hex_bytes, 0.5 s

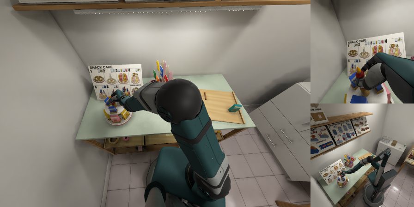R -298 560 416, -81 59 1, 0 -2 100, 10, tips 16 29 125, 16 64 125, 7 45 63. Base. Head 18 56. Camera 771, 0 83 56, 100 0 0

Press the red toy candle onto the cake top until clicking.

7F5800805800800800FFF800800800800800800800800800800800800800800
